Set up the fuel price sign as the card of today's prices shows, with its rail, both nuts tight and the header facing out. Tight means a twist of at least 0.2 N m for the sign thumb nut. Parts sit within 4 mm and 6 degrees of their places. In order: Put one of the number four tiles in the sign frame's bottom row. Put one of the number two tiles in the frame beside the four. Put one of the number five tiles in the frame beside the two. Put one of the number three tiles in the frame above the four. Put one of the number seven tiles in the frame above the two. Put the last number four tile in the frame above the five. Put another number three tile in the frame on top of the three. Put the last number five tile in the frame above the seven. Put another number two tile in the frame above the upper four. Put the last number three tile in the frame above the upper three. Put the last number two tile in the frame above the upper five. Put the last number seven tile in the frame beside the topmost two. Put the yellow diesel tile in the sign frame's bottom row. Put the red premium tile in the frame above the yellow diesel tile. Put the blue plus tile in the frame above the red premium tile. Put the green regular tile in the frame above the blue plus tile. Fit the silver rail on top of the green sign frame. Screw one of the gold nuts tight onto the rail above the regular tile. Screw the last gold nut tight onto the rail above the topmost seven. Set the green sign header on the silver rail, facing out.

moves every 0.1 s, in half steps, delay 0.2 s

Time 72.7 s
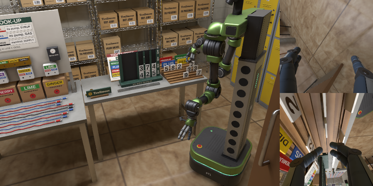C529 R608721783459590483531496405018t500482646i512517647m488517647e677723721 L562767557462581455552559562126t500575645i512426647m488426647e628722637

hold
hold
hold
hold
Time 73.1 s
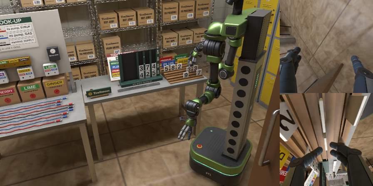C529 R611727783460590483531496405018t500482646i512517647m488517647e680724717 L562767557462581455552559562126t500575645i512426647m488426647e628722637

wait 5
R500516497
R498532499
R500548497
R500550500t500505500i500495500m500495500
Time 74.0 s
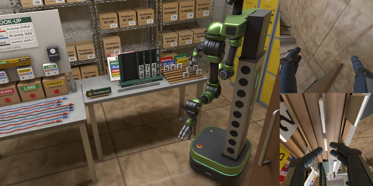C529 R610728783460590483531496405018t500482646i512517647m488517647e680724716 L562767557462581455552559562126t500575645i512426647m488426647e628722637

R501542498i500494500m500494500
R501530498500500500500t500505500i500494500m500494500
Rt500505500i500494500m500493500
Rt500505500i500494500m500494500
